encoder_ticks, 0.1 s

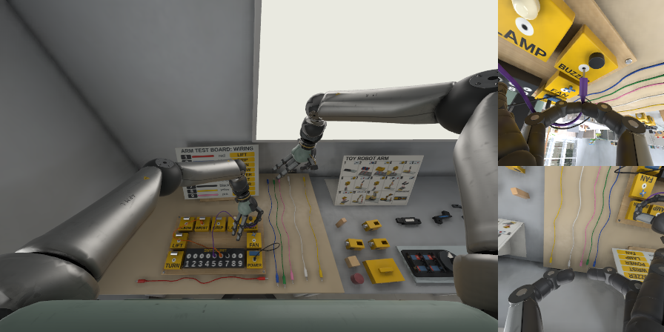R joints 106 28 -126 86 -63 16 43, 596 -214 287, 0 0 -100, -25 97 0, 16, tips 0 -18 129, 23 103 129, 0 16 130, -23 103 129. L joints 69 4 -114 55 -59 31 -88, 438 -28 79, -47 -32 -82, 61 -79 -4, 0, tips 0 10 129, 23 -103 128, 0 -5 132, -23 -104 128. Torso joints 882. Base. Head 0 49. Camera 135 -1 846, 66 0 -75, 0 -100 0
3258,2367,619,3024,1329,2231,2533,16,0,-18,129,23,103,129,0,16,130,-23,103,129,2834,2089,755,2669,1378,2399,1049,0,0,10,129,23,-103,128,0,-5,132,-23,-104,128,882,0,0,2048,2049,2603

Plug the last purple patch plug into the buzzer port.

3258,2367,619,3024,1330,2231,2532,16,0,-18,129,23,103,129,0,16,130,-23,103,129,2829,2085,752,2662,1382,2399,1047,0,0,2,124,23,-103,128,0,8,123,-23,-104,129,882,0,0,2048,2050,2603
